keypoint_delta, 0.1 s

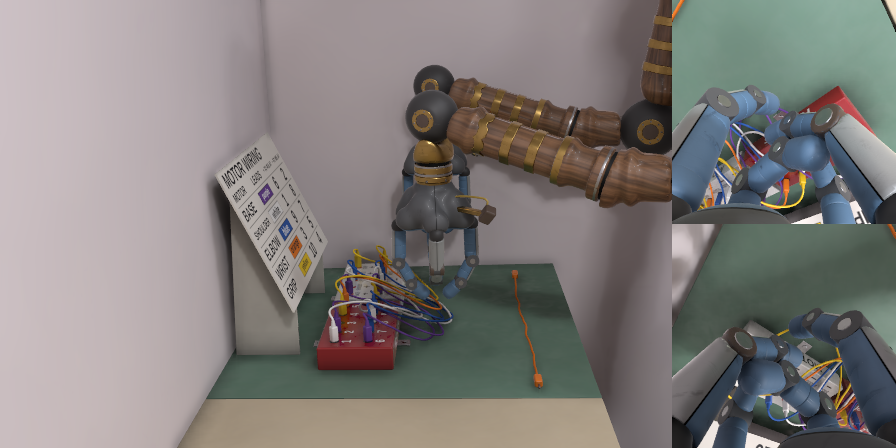R 177 475 1779, -2 100 -2, -24 -2 -97, 0, tips 0 11 161, 20 0 179, 0 -25 113, -19 0 179. L 134 478 1390, -1 100 3, -6 3 -100, 0, tips 0 -12 160, 20 0 179, 0 25 113, -20 0 179. Base. Camera 600, -2 25 97, 100 6 0

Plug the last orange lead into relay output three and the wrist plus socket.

R540515499501500501502500501t500500500i500501500m500499501r500500500 L536516471499499491500499500t500500501i500500500m500501500r500500500 B500500500
